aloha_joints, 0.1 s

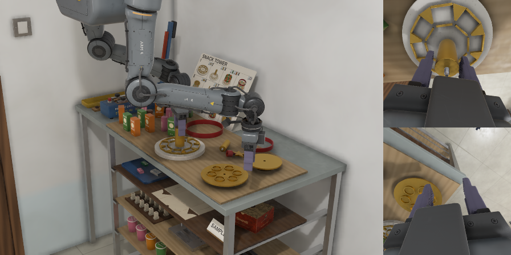R joints -9 -5 26 95 6 -85 15, 332 -398 158, 0 0 -100, -74 -67 0, 57. L joints 13 11 -40 71 -47 -66 65, 369 84 99, 0 0 -100, -30 -95 0, 49. Torso joints 787. Base. Camera -731 -1584 935, 53 76 -38, 82 -57 1
[0.219, 0.199, -0.704, 1.234, -0.812, -1.159, 1.135, 0.52, -0.150, -0.086, 0.459, 1.653, 0.108, -1.479, 0.257, 0.61, 0.787, 0.000, 0.000, 0.000]

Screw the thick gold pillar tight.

[0.129, 0.152, -0.594, 1.274, -0.632, -1.235, 1.359, 0.52, -0.150, -0.086, 0.459, 1.653, 0.108, -1.479, 0.257, 0.61, 0.787, 0.000, 0.000, 0.000]
